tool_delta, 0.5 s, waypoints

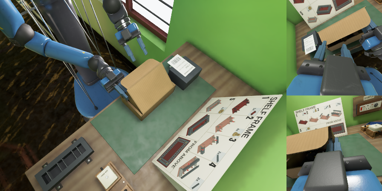R -62 616 296, 67 -1 -74, -74 3 -67, 6. L -14 561 462, 47 59 -66, -87 42 -25, 50. Base. Camera 730, 1 90 43, 100 -1 0

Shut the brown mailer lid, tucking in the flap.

R499500501500500500494 L562516528449477552500 B500500500
